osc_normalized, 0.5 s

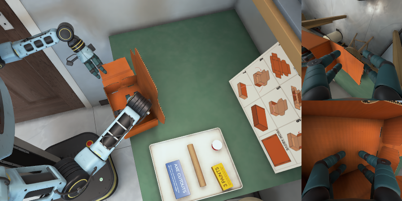R 475 -6 26, 2 42 -91, 3 91 42, 29, tips 19 -22 131, 19 23 131, -19 23 131, -19 -22 131. L 391 224 35, 31 -51 -81, 2 85 -52, 50, tips 19 33 131, 19 -33 131, -19 -33 131, -19 34 131. Base. Camera 411 -405 901, 14 41 -90, 92 -40 -4

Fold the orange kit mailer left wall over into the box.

[0.000, 0.000, 0.000, 0.000, 0.000, 0.000, 0.34, -0.004, -0.015, -0.003, 0.000, 0.000, 0.000, 0.000, 0.000, 0.000, 0.000, -0.012, -0.004, 0.216, -0.254, 0.378, 0.063, 0.166, -0.013, 0.11, 0.000, 0.000, 0.000, 0.000, 0.000, 0.000, 0.000, 0.000, 0.000, 0.000, 0.000, 0.000, 0.000, 0.000, 0.000]
